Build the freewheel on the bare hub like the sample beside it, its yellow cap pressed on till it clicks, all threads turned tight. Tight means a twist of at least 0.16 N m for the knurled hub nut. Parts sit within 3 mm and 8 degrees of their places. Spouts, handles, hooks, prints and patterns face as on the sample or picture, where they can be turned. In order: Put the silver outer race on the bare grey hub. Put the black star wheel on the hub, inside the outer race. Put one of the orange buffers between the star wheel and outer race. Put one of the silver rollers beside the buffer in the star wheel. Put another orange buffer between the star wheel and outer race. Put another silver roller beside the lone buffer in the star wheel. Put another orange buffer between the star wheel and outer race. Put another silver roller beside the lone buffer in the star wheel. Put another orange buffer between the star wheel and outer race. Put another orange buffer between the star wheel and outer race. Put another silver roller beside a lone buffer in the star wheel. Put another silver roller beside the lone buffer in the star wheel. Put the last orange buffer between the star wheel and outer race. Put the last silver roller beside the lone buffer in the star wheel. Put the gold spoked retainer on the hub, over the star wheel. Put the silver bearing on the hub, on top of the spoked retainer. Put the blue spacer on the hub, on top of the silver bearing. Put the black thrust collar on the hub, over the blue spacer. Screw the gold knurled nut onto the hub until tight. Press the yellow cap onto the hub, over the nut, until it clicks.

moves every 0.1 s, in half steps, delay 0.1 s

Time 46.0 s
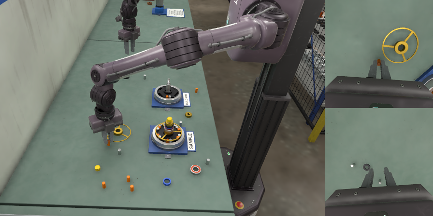C538 R459660570500600500564500577029e522563600 L453682430500600499587500550010e514571408

R503498500 L545462566
L556472583
L558480589
L556484590
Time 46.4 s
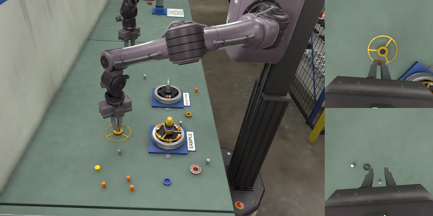C538 R459660570500600500564500577029e522563600 L461675443500600499587501550010e515568406

L556484590
L559484591
L561484590
L558484589
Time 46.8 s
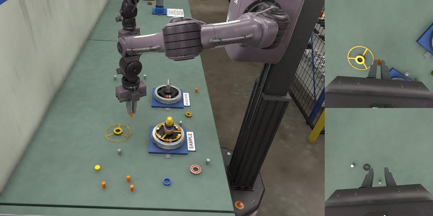C538 R459660570500600500564500577029e522563600 L474671463500600499587501550010e513567410

L558486589e477496549
L558486589
L558486589502500499500
L557488588
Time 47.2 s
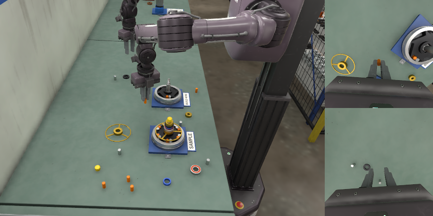C538 R459660570500600500564500577029e522563600 L488668485500600499587501550010e507567423

L556492586
L549504571
L534516549
L518518526
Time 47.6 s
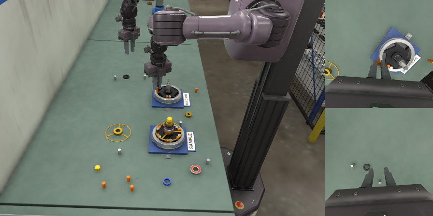C538 R459660570500600500564500577029e522563600 L499668502500600500587500550010e505570436

L509510508
hold
hold
hold
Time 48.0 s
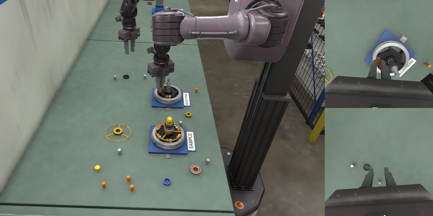C538 R459660570500600500564500577029e522563600 L500670505500600500587500550010e505571437

hold
hold
L500498497
hold
hold
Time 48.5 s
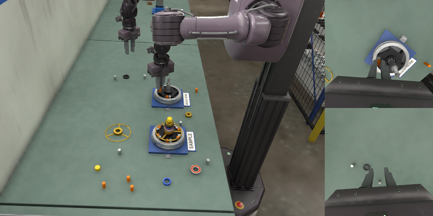C538 R459660570500600500564500577029e522563600 L500670505500600500587500550010e505571437

hold
L500502497498500501500
L499504498497500500500
L500510500
L502516499
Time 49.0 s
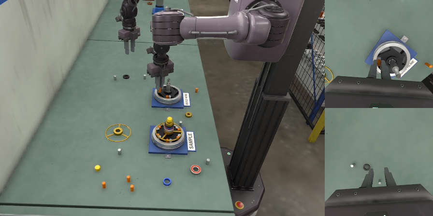C538 R459660570500600500564500577029e522563600 L499671505500600499587500550010e505572439

L502520499
L502520499
L503520498
L503518498
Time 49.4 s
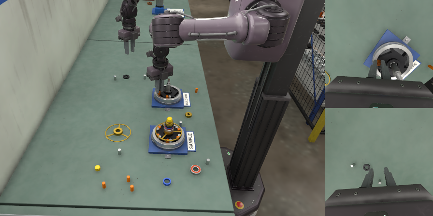C538 R459660570500600500564500577029e522563600 L499676505501600499587500550010e505574440

L500510497
hold
hold
L503500498500500500509
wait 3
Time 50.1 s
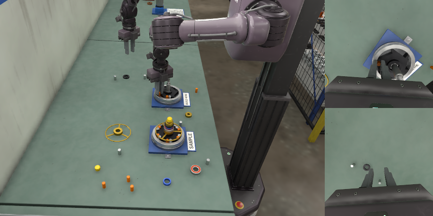C538 R459660570500600500564500577029e522563600 L499677505500600499587500550010e505575440

hold
L502500499
R511504491500506500500 L500484497
R525512477500514500500 L500460490
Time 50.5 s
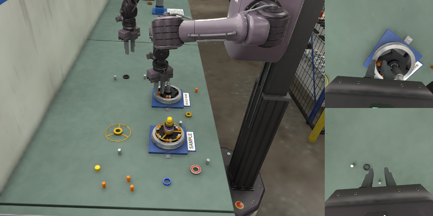C538 R459660570500600500564500576029e522563600 L499677504501600498587500550019e505575440

R545526460500522500500 L495446468500500500508
R559542446500526500500 L492448435500502500500
R566552438500528500500 L487464413501504502500
R567554437500528500500 L482486400500504500500
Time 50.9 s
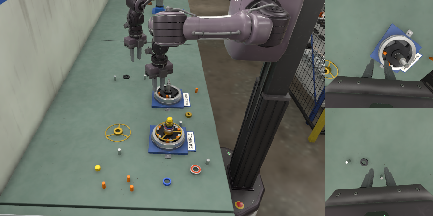C538 R471669559500600500578500562029e523569602 L497666493500600499587501549027e507568426

R557548447500524500500 L482502397500504500500
R541538462500518500500 L482508397500504500500
R527524476500512500500 L483512398500504500500
R514510489 L482512400500504500500e539492430
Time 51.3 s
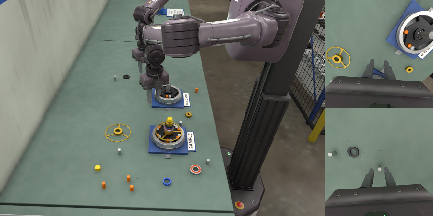C538 R480678550500600500586500550029e522575601 L492668470500600499589500546027e514566408

L482510400500506500500e540490440
L483510398
L483512398500504500500
L482510397500504500500
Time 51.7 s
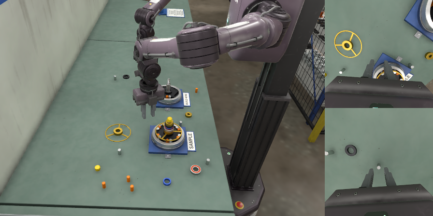C538 R480678550500600500587500550029e522575601 L488670448500600500590500543027e524565394

L480510398500504500500
L482512400500504500500
L482512400500504500500
L482510400498506501500e531516475
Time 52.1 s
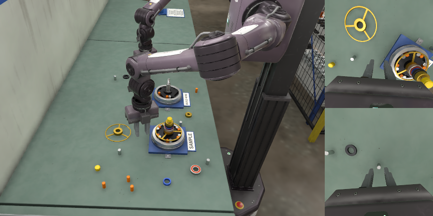C538 R480678550500600500587500550029e522575601 L484673425501600500592500540027e533566385

L483510401e528512478
L484510400500504500500
L483510401500504500500
L483510404500504500500
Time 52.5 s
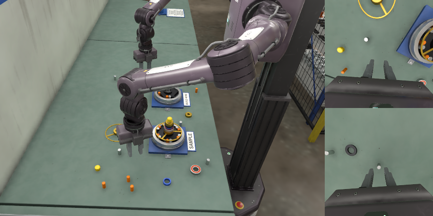C538 R480678550500600500587500550029e522575601 L480675406500600500593500537027e538568382

L485510417498504501500
L489510437498504501500
L494508464
hold
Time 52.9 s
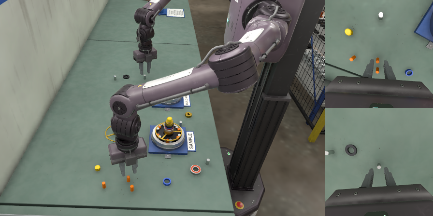C538 R480678550500600500586500550029e522575601 L476679389500600500594500534027e540569381

hold
hold
hold
L503498500
hold
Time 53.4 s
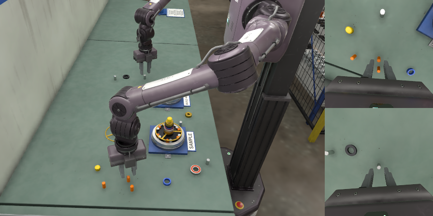C538 R480678550500600500587500550029e522575601 L476679389500600500594500534027e539569381

R502500503 L502498503
hold
hold
R502498503
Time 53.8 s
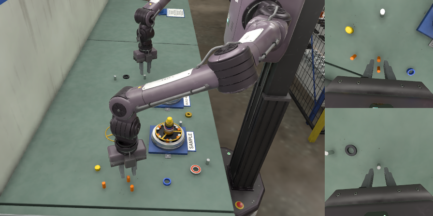C538 R480678550500600500586500550029e522575601 L476679389500600500594500534027e540569381

hold
R501500502
R501510502
R502518503
R502520503
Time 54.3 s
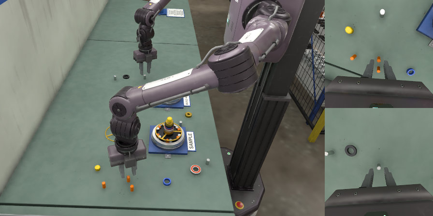C538 R480680550500600500587500550029e522576600 L476679389500600500594500534027e540569381

R500516503
hold
hold
R504498502498500501479
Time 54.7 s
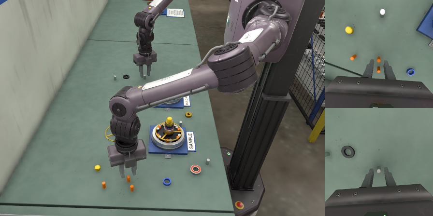C538 R480683550500600500587500550029e522577600 L476679389500600500594500534027e539569381

hold
R501500502
hold
hold
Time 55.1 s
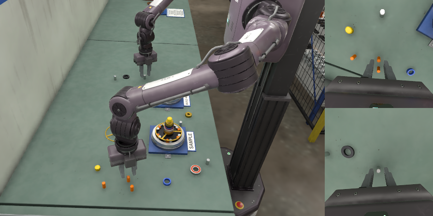C538 R480683550500600500587500550024e522577601 L476679389500600500594500534027e540569381

hold
R503494500
R508478488e494488492
R516458469e490480487
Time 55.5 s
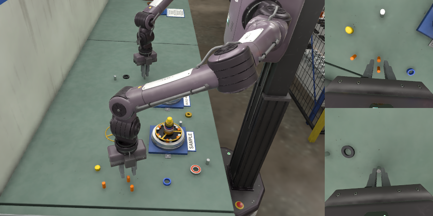C538 R481682550500600500587500550011e522576600 L476679389500600500594500534027e539569381

R528454442e484482480
R537462422 Le495504504
R543468410502500499500
R542470405
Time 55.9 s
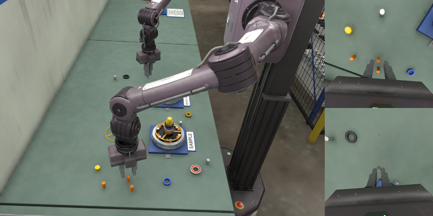C538 R486674538500600500587501550011e519573597 L477679389500600500594500534027e540569381

R545478406
R545478406e471492431
R545480408e472480423
R541486414e477490423
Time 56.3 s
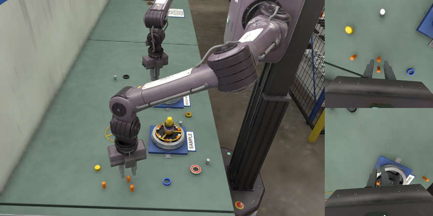C538 R496668515500600500587500550011e511571579 L476679389500600500594500534027e539569381

R533504433e485506436
R522516457
R511514481
hold
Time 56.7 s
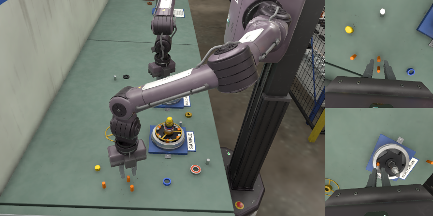C538 R502669501500600501587500550011e509573569 L476679388500600500594500534027e539569381

hold
hold
R502500503497500500500
R501504504
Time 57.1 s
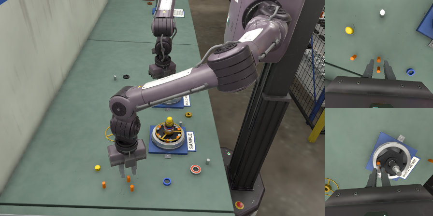C538 R502670501500600500587500550011e509573569 L476679389500600500594500534027e539569381

R501510504497500500500
R501516504
R501520502
R503520500
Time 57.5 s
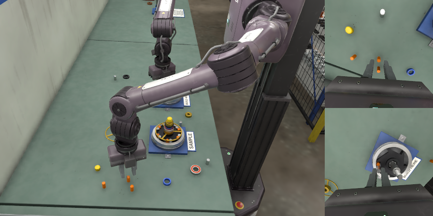C538 R501673502500600498587500550011e509575570 L476679389500600500594500534027e539569381

R504518502
R501516502
R501510502
hold
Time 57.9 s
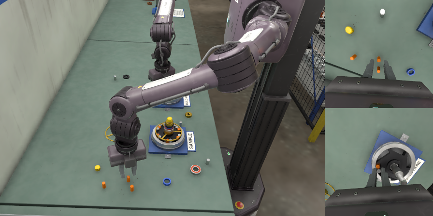C538 R501677501500600498587500550011e509577569 L476679389500600500594500534027e539569381

hold
L502508503
L502518503
L502520503
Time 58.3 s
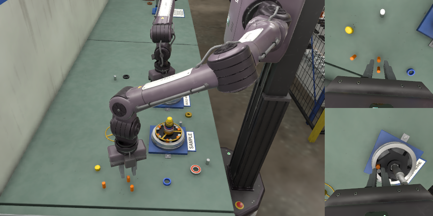C538 R502677501500600498587501550011e509577569 L476680389500600500594500534027e538570382

L502516503
hold
hold
R502500503501500502509 L501498502500500500481
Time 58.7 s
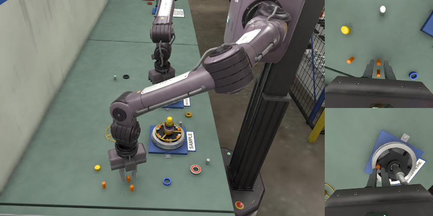C538 R501677501500600498587500550011e509577569 L476683389500600500594500534027e538571382

L501498502
hold
hold
hold
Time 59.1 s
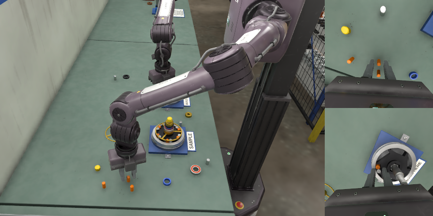C538 R501677502500600499587501550020e509577569 L476683389500600500594500534020e537571382

hold
R501494502 L504494505
R495476507 L505478519500500500497
R484458515500502500500 L507462538500504500500
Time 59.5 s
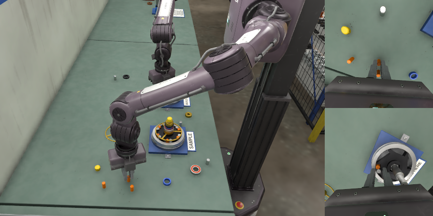C538 R501677502500600499587501550020e509577569 L476683389500600500594500534010e538571382

R462462533500514500500 L511460568500510500500
R442476546499528498509 L515470593500518500500
R431490555500534500500 L514478604500522500500
R430502556500536500500 L515486606500522500500
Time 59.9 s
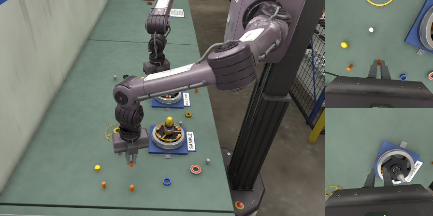C538 R491669509500600499593500537020e510573577 L479675405500600500597500525009e537568382

R431508552500538500500e505504516 L515488606500520500500
R433510551500538500500e503502508 L518488606500520500500e461490531
R433510553501536502500 L518488606500522500500
R432512556501536502500 L518488606500522500500
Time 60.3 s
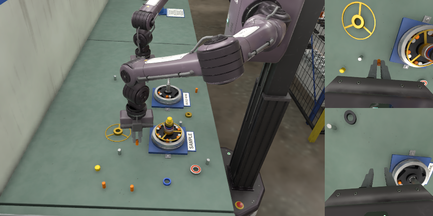C538 R478671519500600499599500513029e511573579 L481673426500600500599500511009e532567386

R431512555500538500500 L524488604500522500500
R431510552500538500500 L530486602502522499500
R434510552501536502500 L540488599502522499500
R434510552501536502500 L549488597500522500500
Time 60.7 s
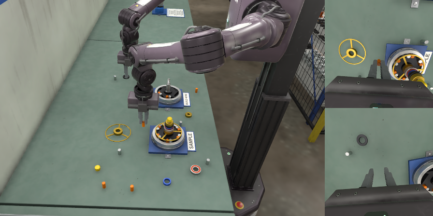C538 R462674531500600499599500485029e511576579 L486671448500600500600500494009e523566395

R431510552500536500500 L556488593500520500500e461496554
R437512550500536500500 L558488589500520500500
R450512540501528502500 L558490589500522500500
R464510529501520502500 L561490590502522499500
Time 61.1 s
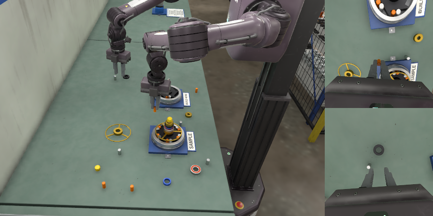C538 R447677542501600500591499458029e510580571 L497668469500600499598500478009e515565406

R482504516 L560488588502522499500
R499500506500504503500 L558490586500522500500
L558494589501522502500
L554500585500520500500
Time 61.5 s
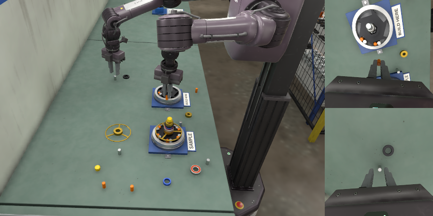C538 R442679546500600500586500450029e509582565 L511666490500600500592500460009e507567426

L541512565500516500500
L527522537500512500500
L514516514
hold
